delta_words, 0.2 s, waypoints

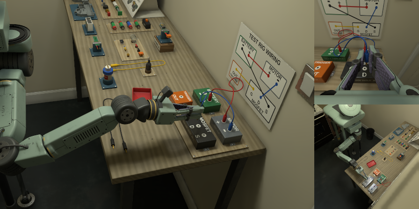R 192 689 811, 94 19 30, 31 -3 -95, 10. Base. Camera 811, 6 64 77, 100 -9 0

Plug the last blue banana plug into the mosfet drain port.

R right 8 down 19 away 7 tipaway 2 tipright 3 close 10 B500500500
